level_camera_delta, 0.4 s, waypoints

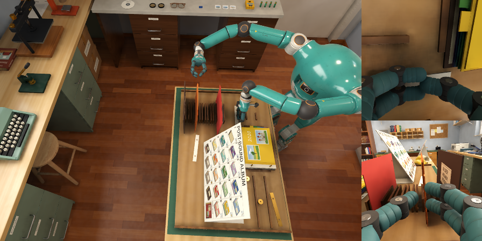R 110 1061 899, -6 0 -100, -100 -1 6, 7, tips 0 -13 145, 12 12 147, -12 12 147. L 360 1173 642, -2 94 -34, -7 -34 -94, 0, tips 0 7 129, 12 -3 131, -12 -3 130. Base. Camera 2002, 0 88 48, 100 0 0

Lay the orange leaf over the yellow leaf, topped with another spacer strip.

R500500500500500500501t500500500i500500500m500500500 L497489507508543492518t500513502i500485501m500485500
